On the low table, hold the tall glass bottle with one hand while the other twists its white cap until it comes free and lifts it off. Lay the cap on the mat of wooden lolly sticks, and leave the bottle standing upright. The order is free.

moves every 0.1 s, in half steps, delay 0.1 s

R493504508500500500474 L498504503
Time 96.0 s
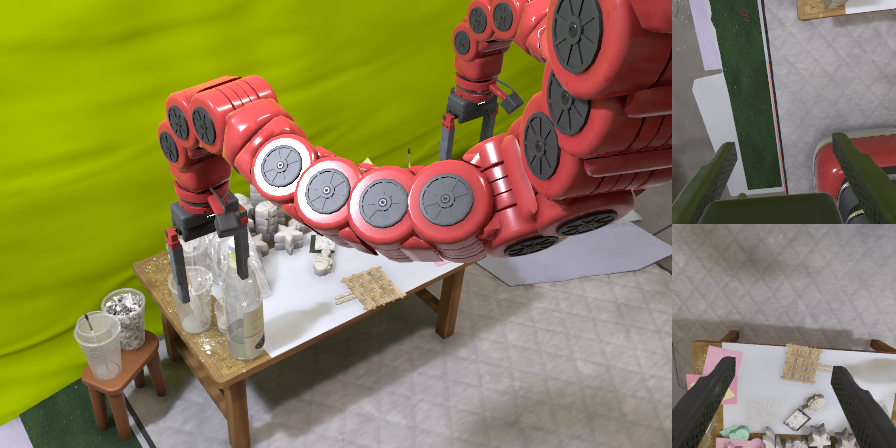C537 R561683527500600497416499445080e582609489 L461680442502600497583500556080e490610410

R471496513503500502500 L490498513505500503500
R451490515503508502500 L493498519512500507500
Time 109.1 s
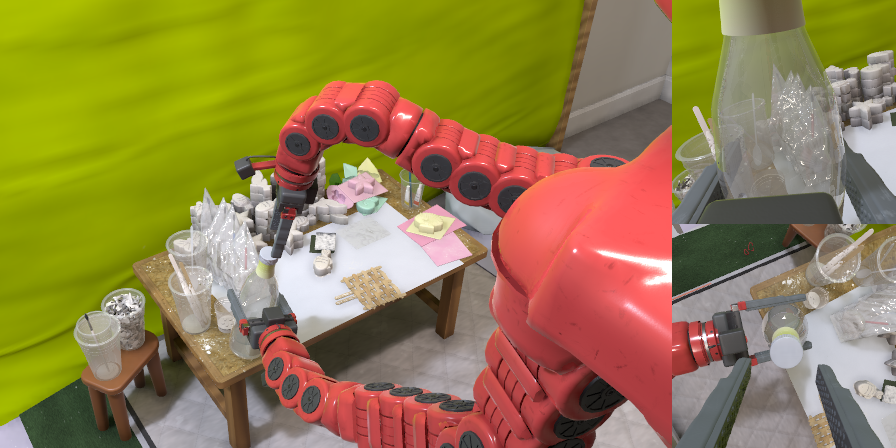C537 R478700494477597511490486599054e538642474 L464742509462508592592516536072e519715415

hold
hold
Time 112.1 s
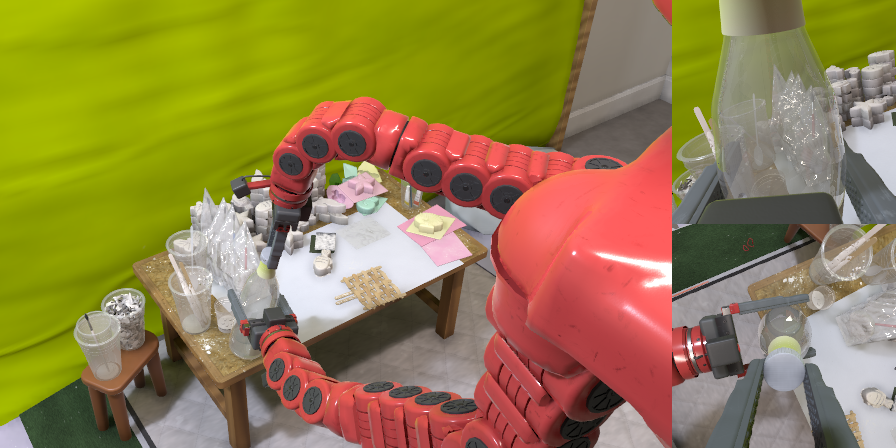C537 R476710495478597511489487599033e536644475 L464742508462508592592517536072e520715415

R496504502519414491500
R496502502525388489500
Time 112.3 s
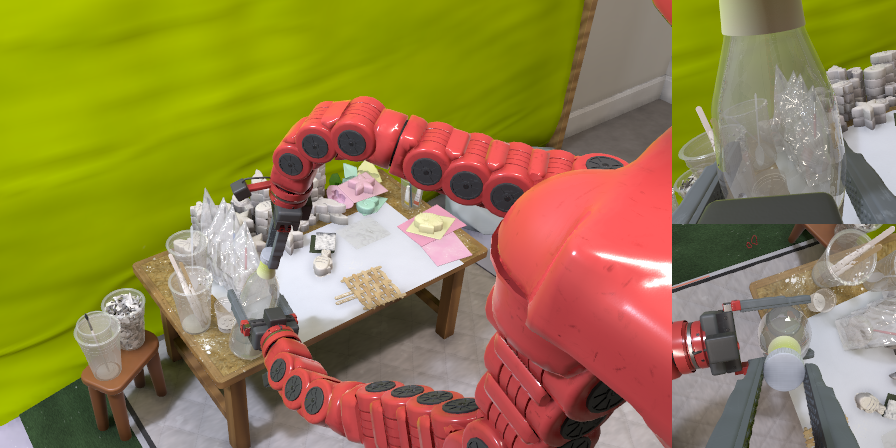C537 R476710495478597511479485597033e536643475 L464742508461508592591516538072e520715415

R495502504529370487500
R496502502531358483500
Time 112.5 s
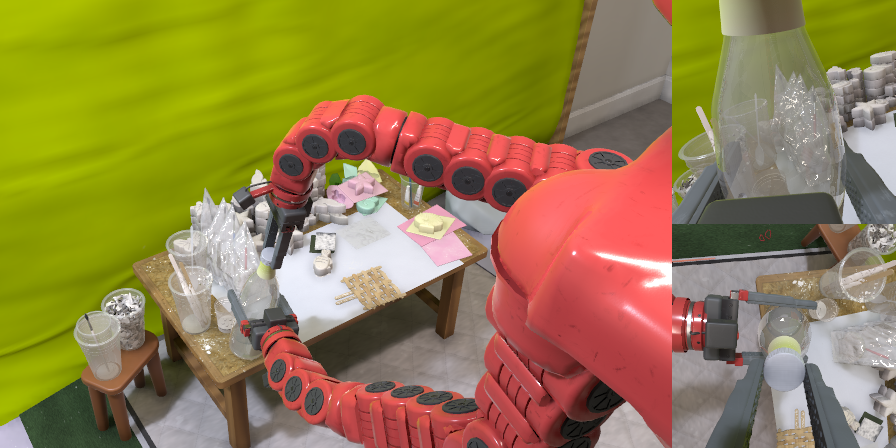C537 R476710495478597511455480587033e536642475 L464742508461508592591516537072e520715415

R496504502531354483500
R496502502531352483500
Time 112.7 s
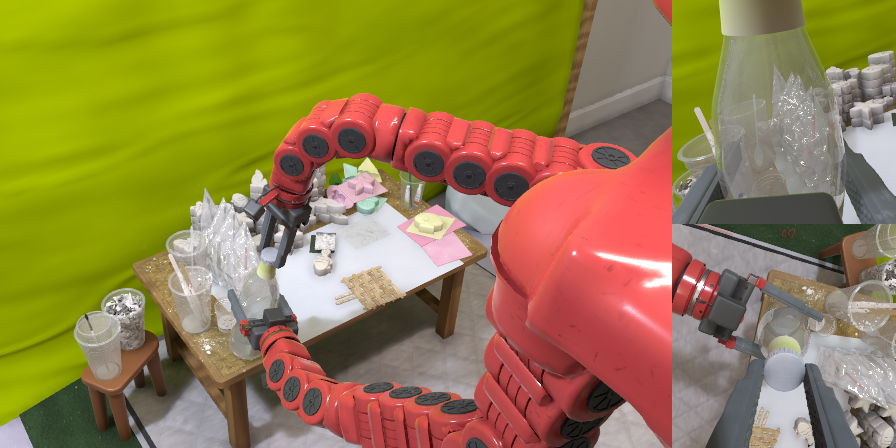C537 R476710495478597511426476563033e536640475 L464742508462508592592517536072e520715415

R496502502532352482500
R496502502533350483500
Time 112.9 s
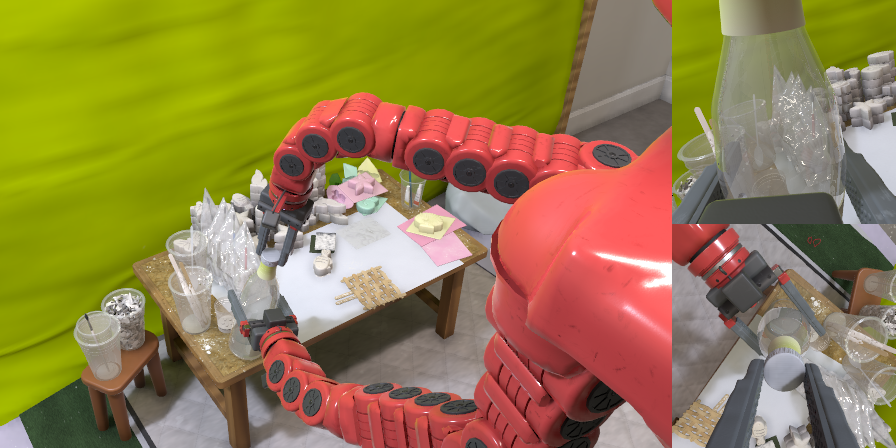C537 R476710495478597511407476528033e536639475 L464742508462507592592517536072e520715415

R496502502533350483500
R499502502532350482500
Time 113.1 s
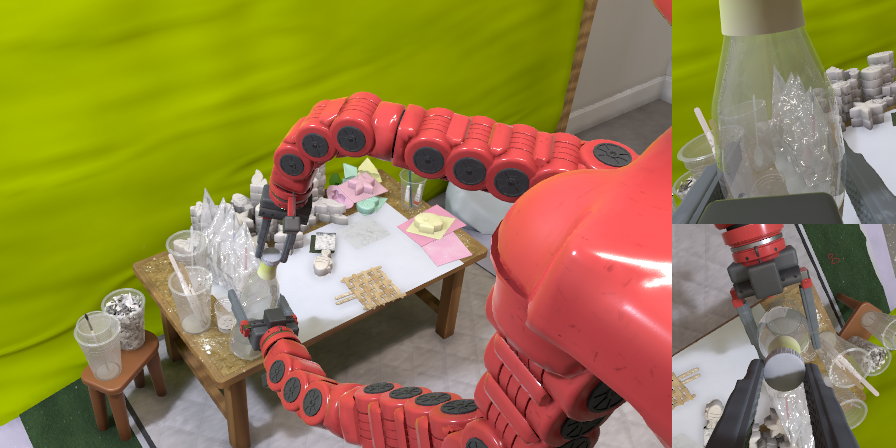C537 R475710496478597511403479489033e536639475 L464742508462507592592517536072e520715415

R499500502532352482500
R499500502533352483500
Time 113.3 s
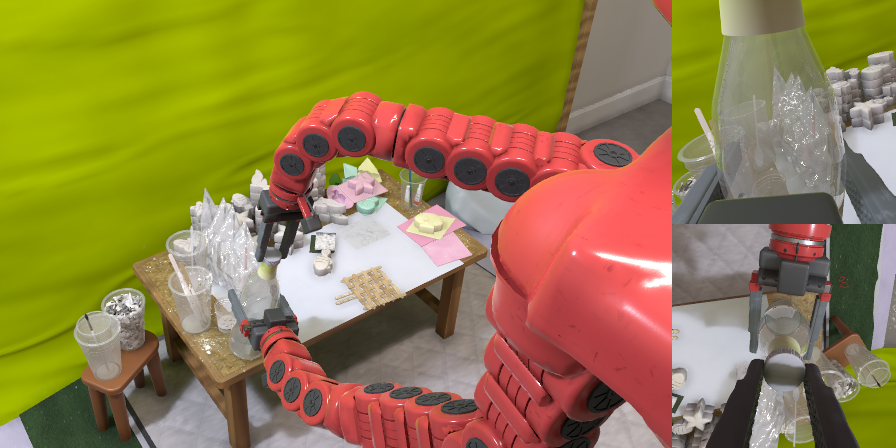C537 R475710495477597511414486450033e536639475 L464742508462507592591517536072e520715415

R499500502533352483500
R501500503535350481500
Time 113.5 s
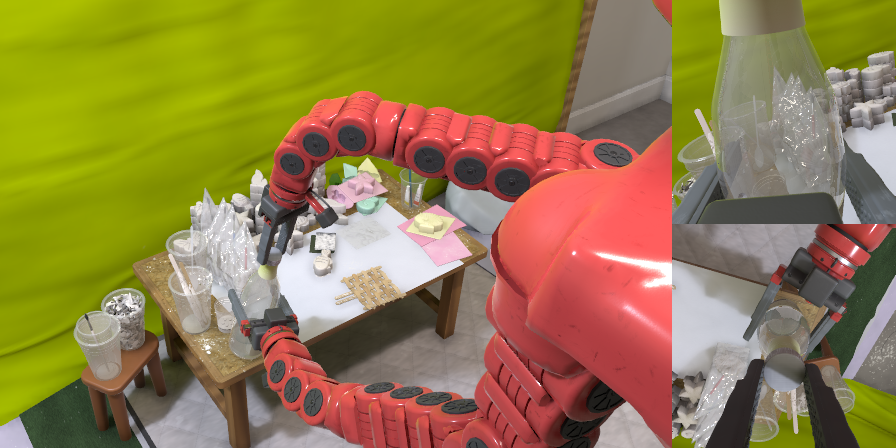C537 R475710495477597511440495421033e536639475 L465742508462507592591518536072e520715415

R498498503535350481500
R500498504535352481500
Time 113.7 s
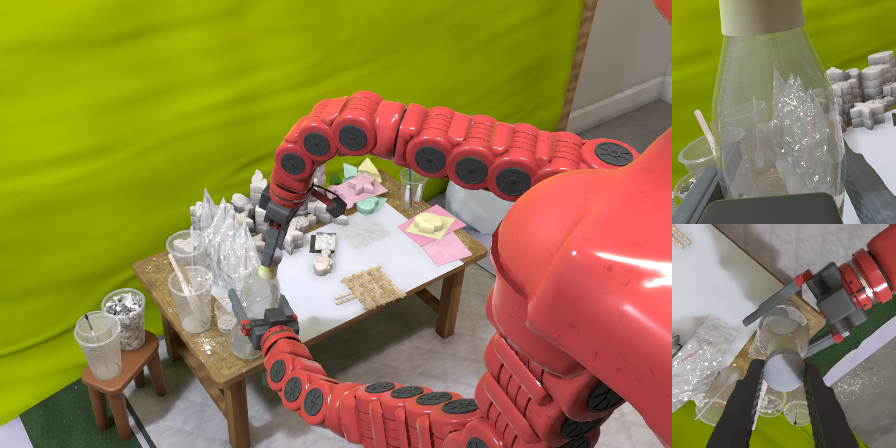C537 R475710495477597511475505403033e536638476 L465742508462507592591518537072e520715415

R500496504533352483500
R500498504533352483500
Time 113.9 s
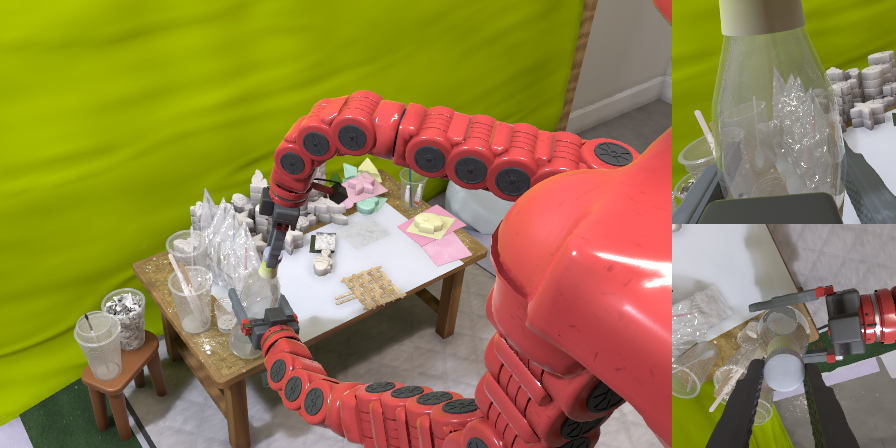C537 R476709495478597511514514402033e536638475 L465741508462507592591518537072e520715415

R500498504533352483500
R498498503533352483500
